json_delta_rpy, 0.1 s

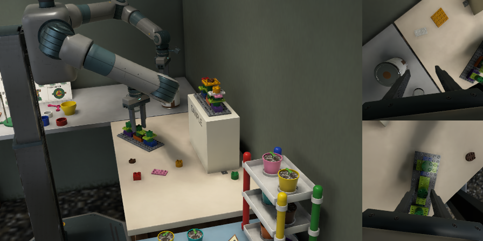R 380 2 73, 0 0 -100, -88 -47 0, 48. L 579 249 178, 0 0 -100, -48 -88 0, 80. Base. Camera 109 -1808 911, 24 88 -41, 96 -28 -5

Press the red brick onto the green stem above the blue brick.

{"right": {"position": {"x": 0.0, "y": -0.5, "z": 3.2}}}
